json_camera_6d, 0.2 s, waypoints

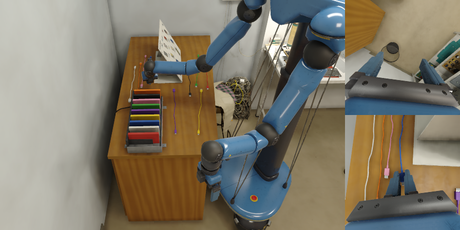R -151 -223 1875, -10 25 96, 97 -18 14, 15. L 139 288 1136, 1 73 68, 42 61 -67, 94. Base. Camera 1915, -1 -73 -68
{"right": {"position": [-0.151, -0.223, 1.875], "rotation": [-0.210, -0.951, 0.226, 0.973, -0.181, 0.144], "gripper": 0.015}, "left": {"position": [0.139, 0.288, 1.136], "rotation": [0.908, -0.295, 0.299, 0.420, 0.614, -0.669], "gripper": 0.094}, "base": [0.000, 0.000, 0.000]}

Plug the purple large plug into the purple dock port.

{"right": {"position": [-0.141, -0.218, 1.863], "rotation": [-0.338, -0.921, 0.195, 0.925, -0.287, 0.251], "gripper": 0.000}, "left": {"position": [0.139, 0.288, 1.136], "rotation": [0.908, -0.295, 0.299, 0.420, 0.614, -0.669], "gripper": 0.094}, "base": [0.000, 0.000, 0.000]}
